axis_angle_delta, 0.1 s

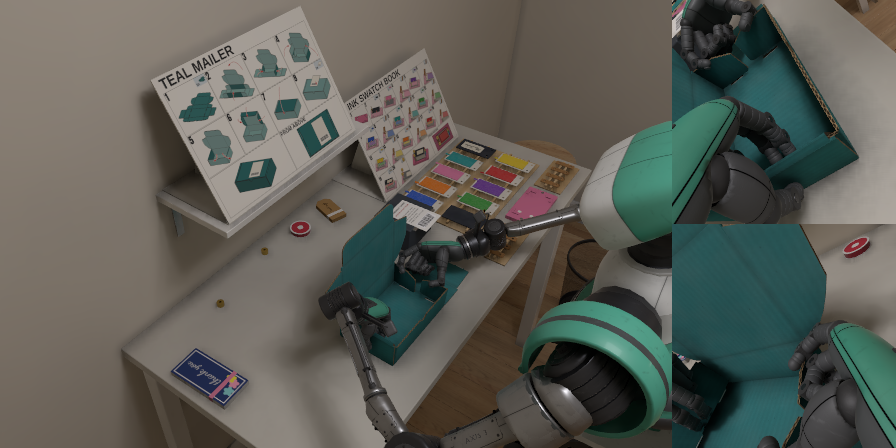R 486 -79 63, -1 94 -34, 100 -1 -4, 44, tips 15 4 112, 15 82 113, 6 44 74, -10 40 66, -21 39 60. L 470 108 35, 0 4 -100, -1 100 4, 23, tips 14 -30 123, 22 -68 125, 5 -69 125, -10 -43 58, -22 -42 52. Base. Camera -13 855 1112, 47 -60 -64, -80 -60 -1

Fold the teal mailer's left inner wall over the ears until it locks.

right position: -0.2 0.1 -1.5; rotation: 0.37 0.92 0.15 1.2; gripper: 4.7; thumb: -0.8 -0.1 -0.1; index: -0.5 0.2 0.0; middle: 0.0 0.0 0.0; ring: 0.0 0.0 -0.1; little: 0.0 0.0 0.0
left position: 0.2 -0.3 -0.2; rotation: 1.00 0.01 0.00 2.4; gripper: 0.9; thumb: 0.2 -0.8 -0.2; index: 0.1 0.4 -0.1; middle: 0.1 0.3 -0.1; ring: 0.0 0.3 0.6; little: 0.1 0.2 0.5
base: 0.0 0.0 0.0
